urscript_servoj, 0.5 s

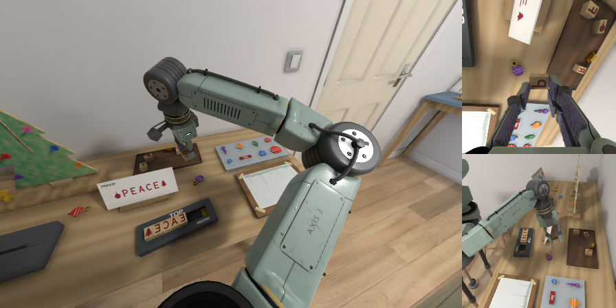R joints 69 110 -64 115 105 -95 125, 674 -47 129, 29 -5 -95, 92 29 27, 31. Torso joints 524. Base. Camera 235 -31 445, 73 -28 -63, -36 -93 0
servoj([1.2026, 1.9276, -1.1125, 2.0013, 1.8292, -1.6632, 2.1815])
rq_move(189)
set_torso([0.524])
set_base([0.000, 0.000, 0.0000])

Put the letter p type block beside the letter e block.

servoj([1.3116, 1.9354, -1.0666, 2.2261, 2.2230, -1.7650, 2.5248])
rq_move(197)
set_base([0.000, 0.000, 0.0001])
